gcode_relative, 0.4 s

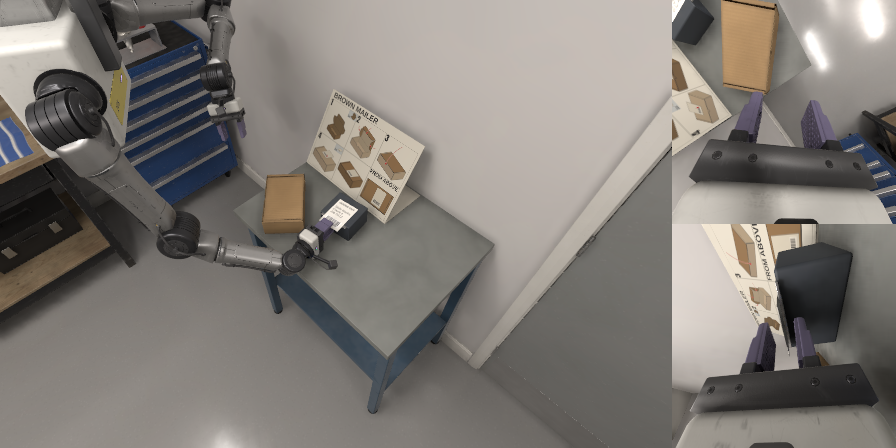R 566 -246 925, 79 61 0, 0 0 -100, 26. L 338 27 1135, 6 -39 -92, -96 22 -15, 50. Base. Camera 412 -1005 1949, 14 59 -79, 97 -25 -1

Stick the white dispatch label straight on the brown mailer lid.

T1 G91 G1 X4.7 Y3.6 Z-0.1
